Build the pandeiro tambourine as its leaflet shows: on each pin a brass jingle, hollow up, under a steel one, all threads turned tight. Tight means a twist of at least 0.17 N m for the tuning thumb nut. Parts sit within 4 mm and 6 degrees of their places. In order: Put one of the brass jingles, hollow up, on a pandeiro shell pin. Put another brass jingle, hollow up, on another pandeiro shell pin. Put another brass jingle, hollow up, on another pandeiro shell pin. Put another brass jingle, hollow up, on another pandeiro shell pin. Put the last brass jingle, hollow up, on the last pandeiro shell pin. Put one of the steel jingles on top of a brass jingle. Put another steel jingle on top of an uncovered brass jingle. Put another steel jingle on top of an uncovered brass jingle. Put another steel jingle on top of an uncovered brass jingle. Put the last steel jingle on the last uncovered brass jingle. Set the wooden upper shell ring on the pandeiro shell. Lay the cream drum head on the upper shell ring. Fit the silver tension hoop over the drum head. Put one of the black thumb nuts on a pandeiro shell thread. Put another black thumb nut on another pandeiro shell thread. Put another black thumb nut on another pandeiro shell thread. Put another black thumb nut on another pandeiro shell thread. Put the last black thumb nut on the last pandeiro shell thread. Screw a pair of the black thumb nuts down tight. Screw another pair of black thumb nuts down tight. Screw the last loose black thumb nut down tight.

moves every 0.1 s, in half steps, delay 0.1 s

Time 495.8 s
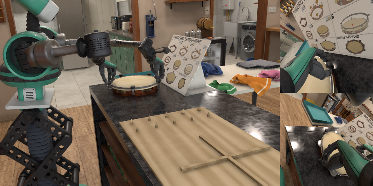C518 R452601606502600503557497582016t515531624i523561625m506564625r490543556l478542551e461538504 L522599606502600503456503410035t515478624i524428625m506428625r490460566l479461560e440549630

L497502501t500492500i500508500m500508500
L494506503t500494500i500506500m500506500
Ri499494498m500492496 Lt500495499i499502500m500502499r500500499l500500499
L499502502500504500500t500491498i499504499m500504498r500500497l500500497
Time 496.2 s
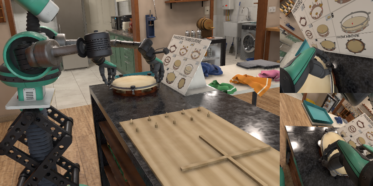C518 R452601606502600503557497582016t515531624i523561625m506564625r490543556l478542551e461538504 L522600606502600503456503410023t515472624i524434625m506434626r490460566l479461560e440550631

L500500500500516500500t501487496i499506498m500506497l501500497
L500500500500534500500t501491498i500505499m500505499r500500497
L499498502500562500500t500494498m500503499r500500497l501499497e487492577
L499498502500588500500t500493498
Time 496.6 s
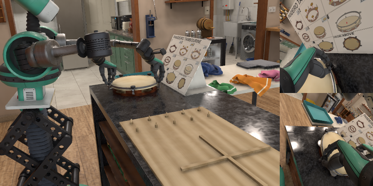C518 R452601606502600503557496582016t515531624i524561625m506563624r490543556l478542551e461538504 L522600606502600503440503420018t516468623i524435625m506436624r490460563l479461557e439550636

L499500502498600499500t500491498i499504499m500504499r500500497l500500498
L497500501498602499500t500490498i499505499m500505499r500500497l500500498e463500592
L497500501498604499500t501489497l500500498
L500500500500604500500i499506498r500499498l500499498
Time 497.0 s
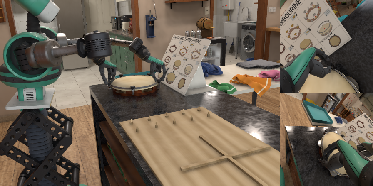C518 R452601606502600503557497582016t515531624i524561625m506563624r490543556l478542551e461538503 L522600606503600501402503480017t516468624i524435625m506436625r490460559l479460554e433549656

L500500500498596499500m499506498r500499498e479506534
L500500500498590499500t500491497l500499499
L500498500498586499500
L502500501497586501500r499499499l500499499
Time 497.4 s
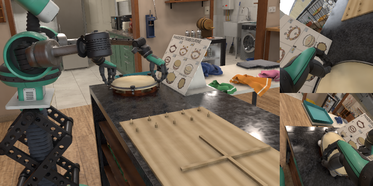C518 R452601606502600503557497582016t515531624i524561625m506563624r490543556l478542551e461538504 L522600607503600499413503549017t516467623i523435625m506436625r491459557l479459552e428551664

L502500501497584501500
L502498501498574499500
L501500503501564498500r500498499
L501500503501560498500t500489497i499507499m501506498
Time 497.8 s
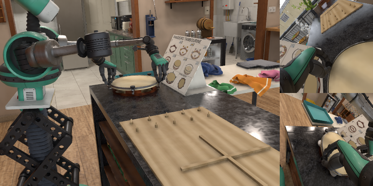C518 R452601606502600503557497582016t515531624i524561625m506563624r490543556l478542551e461538504 L522600607501600496454504588017t516468623i523435625m505436625r490459556l478459551e433556655

L499498502501544498500
Lt499492498i499506499
Rm500493497 L497500501502504501500t500493498i500505498m500505498
Lt501491498m500506498
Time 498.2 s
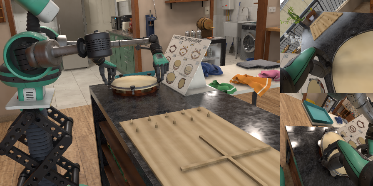C518 R452601606502600503557497582016t515531624i524561625m506563624r490543556l478542551e461538504 L522600607501600496477504597017t515468624i523436625m506436625r490457556l478458551e437554643

Lt501489497i499505498
Lt502489497m500507497
L499498502t501495499i500502500m500503499
L499494502t500501500i501500500m500499500
L500494500500490500500i500499500
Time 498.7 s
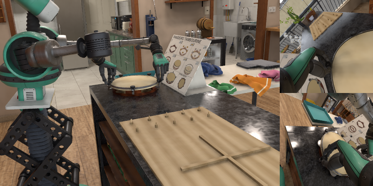C518 R452601606502600503557497582016t516531624i524561625m507563624r490543556l478542551e461538504 L522600607500600496477504597018t514468624i524435625m506435625r490457556l478458551e438554642

L500494500500474500500t500502500i500499500m500499500
L499498502501450498500t500502500i500497500m500498500e469508586
L497500501500426500500t500503500i500496500m500497500
L494500499498414499500t500506500i500494500m500495500r500501502l501502502
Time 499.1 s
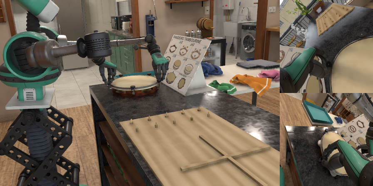C518 R452601606502600503557497582016t515531624i524561625m507563624r490543556l478542551e461538504 L522600607501600498452503588023t514471624i524433625m506433625r490457556l478458551e434555652

L496498495498414499500t501506500r500502506l500502505
L497498496498418499500i500498500m500497500r500501504l501502505
L497500496497416501500t501503500r500501503l500501503
L499500497499414502500r500502504l500500502
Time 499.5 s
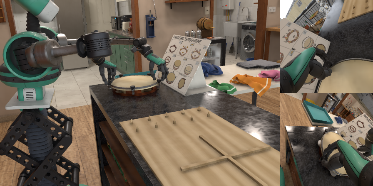C518 R452601606502600503557497582016t515531624i524561625m507563624r490543556l478542551e461538504 L522600607503600499410503543033t515477624i524428625m506428625r490459561l479461556e428551664

L499498497500410500500l500500502
L499498497500404500500
Rt501515495m499494498 L501500498500398500500r500500502l501500502
L502498496502396501500e539492412
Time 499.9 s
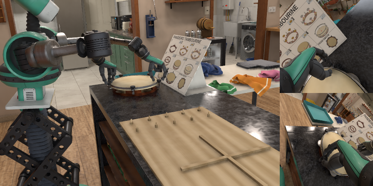C518 R452601606502600503557497582016t515531624i524561625m507563624r490543556l478542551e461538504 L521600606504600500403503476035t515478624i524429625m506428625r490461564l478461558e431548660

L500498496501396503500r500499501
L499498497501394503500r500499501l500500501
L496500498501414503500
L496500498502456501500
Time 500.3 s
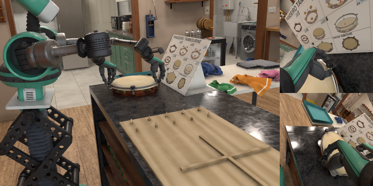C518 R452601606502600503557497582016t515531624i524561625m506564625r490543556l478542551e461538504 L522599606503600502446503416035t515478624i524429625m506428625r490460566l479461559e439548639

L496502500502486501500
hold
L498500499
hold
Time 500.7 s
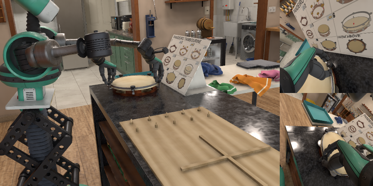C518 R452601606502600503557497582016t515531624i524561625m506564625r490543556l478542551e461538504 L521599606502600503457503410035t515478624i524429625m506428625r490460566l479461560e440548632

L501500498t500496500i500504500m500505500
L503504499t500491500i500510500m500511500
Lt500489500i500510500
L500502500500502500500t500498500i499500500m500501499
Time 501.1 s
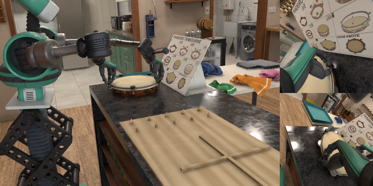C518 R452601606502600503557497582016t515531624i524561625m506564625r490543556l478542551e461538504 L522600606502600503457503410023t515472624i524434626m506435626r490460566l479461560e440548631

L498502499500510500500t500497499i499500499m500499498r500500498l500500498
L500502500500524500500t501492497i499503498m500502497r500500497l501500497e496492532
L500500500500548500500t501491497r500500497
L500498500500576500500t501490498i499507499m500506499r500500497l501499497
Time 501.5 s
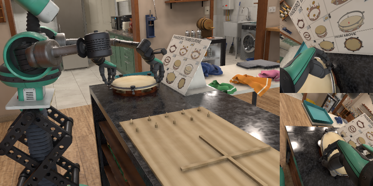C518 R452601606502600503557496582016t515532624i524561625m506564625r490543556l478542551e461538504 L522600606502600503445504417018t516468623i524434625m506436624r490460564l479461557e439548634

L499498502500594500500t500496499i499505499m500504500r500500497
L499500502499602502500t500495499r500500497l500500498e466498595
L499500502497604501500t500493498i499505499r500500497l500500498
L500500500498602499500t500491498m500504499l500500498
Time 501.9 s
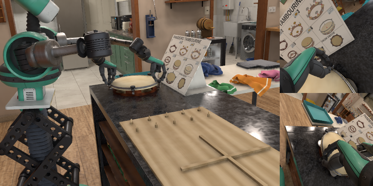C518 R452601606502600503557497582016t515532624i524561625m506564625r490543556l478542551e461538504 L522600606503600501404503472018t516469623i523435625m506437624r490460560l479460555e434547654

L500500500498598499500t500491497i499506498r500499497l500499498e473508545
L500500500498590499500t500489497i499508498m500506498l500499498
L502500501498584499500m500507498
L501500503498582499500r499499499l500499499
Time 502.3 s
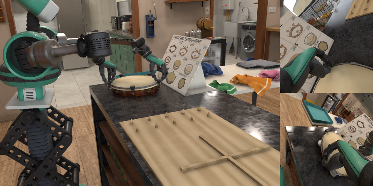C518 R452601606502600503557497582016t515532624i524561625m506564625r490543556l478542551e461538504 L522600606503600499409503541017t515468623i524435625m506437625r491459557l479459552e429549664

Rt500514496m500493498 L501500503498582499500l500499499
L501500503499578502500
L502500501499568502500r500499499
L502500501500558500500
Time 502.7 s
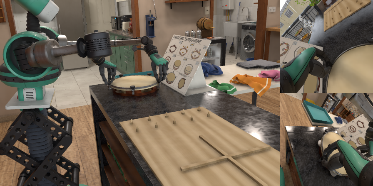C518 R452601606502600503557497582016t515531624i524562625m506564625r490543556l478542551e461538504 L523600607502600497446504584017t515468623i524435625m506437625r490458557l478458551e431555658

L502500501501554498500
L499500502501540498500t500490497i499507498r500499499
Lt500494498i499505499m500504498
L497500501502504501500t500493498
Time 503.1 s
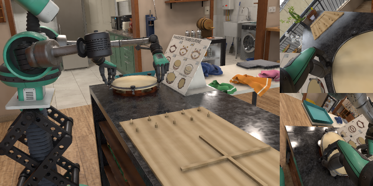C518 R452601606502600503557497582016t515531624i524562625m506564625r490543556l478542551e461538504 L523600607501600496477504597017t515468624i524436625m506437625r490457556l478458551e437554642

Lt500491498i499506499m500505498
Lt501490497i499507498
Li499506498
L499498502t501496499i500503499m500503499
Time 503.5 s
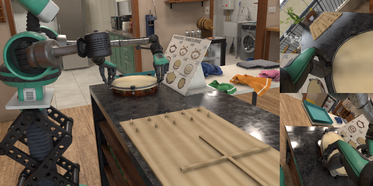C518 R452601606502600503557497582016t515531624i524561625m506564625r490543556l478542551e461538504 L523600607501600496478504597017t515468623i524436625m506437625r490457556l478458551e438553641

L499494502t500501500i500499500m500499500
L500494500500488500500i500499500m500499500
L500496500500470500500t500502500i500498500m500498500e481506563
L497498501500448500500t500502500i500498500m500498500
L496498500500428500500t500504500i500496500m500496500
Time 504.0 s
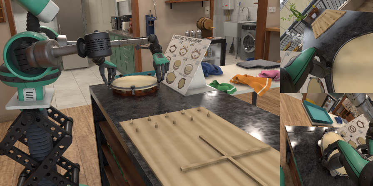C518 R452601606502600503557496582016t515531624i524561625m506564625r490543556l478542551e461538504 L523600607501600497468503595021t514470624i524434625m506435625r490457556l478458551e436554647

L495498497498418499500t500506500i500495500m500494500r500502504l500502504
L496498495498416499500t501506500r500501503l500501503
L496500495497418501500t501504501r500502507l501502506
L497500496497416501500r500501504e494482511
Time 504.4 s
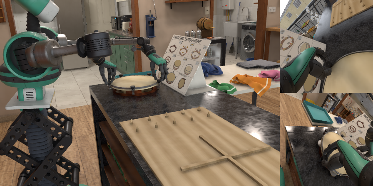C518 R452601606502600503557497582016t515531624i524561625m506564625r490543556l478542551e461538503 L522600607503600498422503562032t515476624i524429625m506429625r490459558l478460553e429552663

L499498497500412500500l500500503e505504491
L499498497500406500500t500501500r500500502l500500502
L499498497500400500500r500500502l500500502
L499498497502396501500r500500502
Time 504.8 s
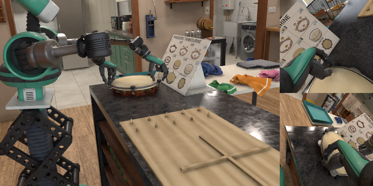C518 R452601606502600503557497582016t515531624i524561625m506564625r490543556l478542551e461538504 L522600606503600499400503502035t515478625i524428625m506428625r490460563l478460558e430550662

L499500497502396501500r500500502
L499500497501396503500e536492397
L499500497501396503500
L497498496502418501500e521492395
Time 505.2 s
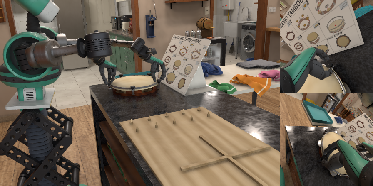C518 R452601606502600503557497582016t515531624i524561625m506564625r490543556l478542551e461538504 L522600606503600501426503432035t515479624i524428625m506428625r490460565l478461559e437549645

L495500497502458501500
hold
hold
hold
